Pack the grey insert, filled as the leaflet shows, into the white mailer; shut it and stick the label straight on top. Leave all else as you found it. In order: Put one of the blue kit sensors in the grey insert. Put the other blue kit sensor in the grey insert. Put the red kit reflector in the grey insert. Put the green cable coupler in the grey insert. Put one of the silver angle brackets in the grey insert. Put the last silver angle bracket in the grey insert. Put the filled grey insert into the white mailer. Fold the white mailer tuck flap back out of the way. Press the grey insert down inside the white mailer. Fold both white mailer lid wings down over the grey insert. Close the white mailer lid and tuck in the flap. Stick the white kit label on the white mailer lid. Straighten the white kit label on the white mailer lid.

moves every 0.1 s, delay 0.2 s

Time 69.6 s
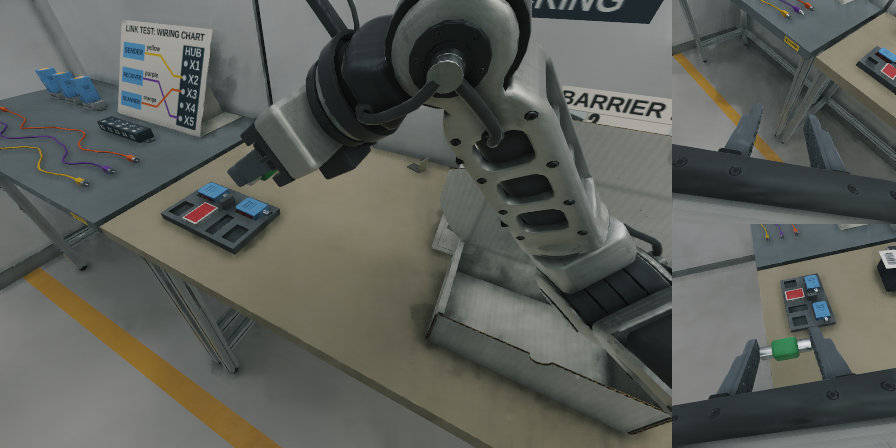C542 R478540316435560545551492585055e564560289 L368572284488553584599500514047e415592203 E510542

L501500501
hold
hold
R488513513
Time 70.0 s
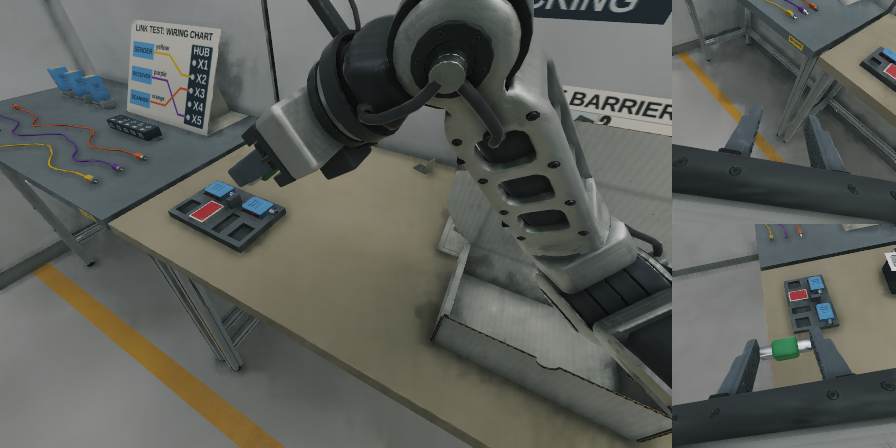C542 R478540316434560545551492585055e564560289 L368572284487553584599500515047e415592203 E510542

R477525525
R471531531
R472530530
R472531530
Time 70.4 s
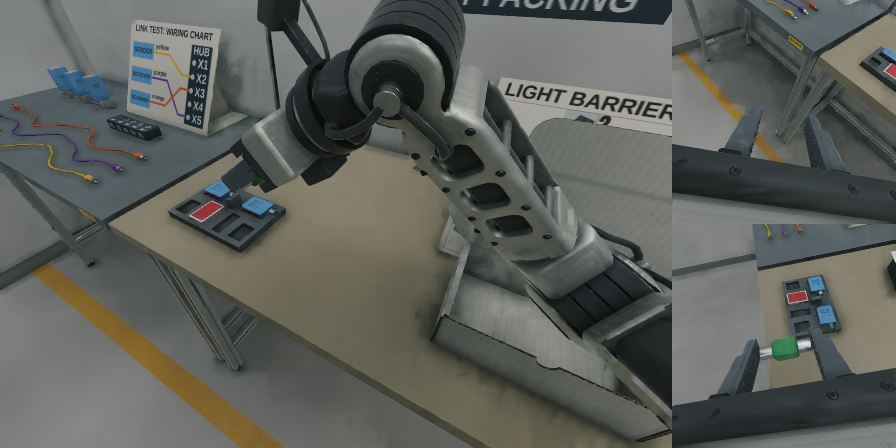C542 R471549324435561545551492585055e560563288 L368572284487553584599500515047e415592203 E510542

R472530531
R471530531
R471530530
R471531530
